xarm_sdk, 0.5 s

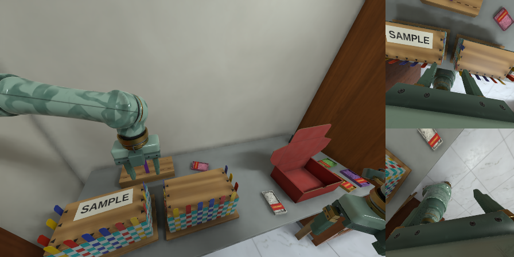R 356 -281 1038, 0 0 -100, 0 -100 0, 110. L 346 242 1082, 0 -1 -100, 53 -85 1, 60. Base. Camera 144 27 1412, 80 25 -55, 30 -95 0
right.set_servo_cartesian([356.0, -281.1, 1037.6, -180.0, 0.2, 0.0])
right.set_gripper_position(850)
left.set_servo_cartesian([345.6, 242.5, 1082.0, 179.6, 0.1, 32.3])
left.set_gripper_position(465)
base.move(0.0, 0.0, 0.0)

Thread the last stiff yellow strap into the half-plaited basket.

right.set_servo_cartesian([356.6, -281.5, 1037.3, -180.0, 0.2, 0.0])
left.set_servo_cartesian([342.1, 248.8, 1089.1, 180.1, 0.2, 32.3])
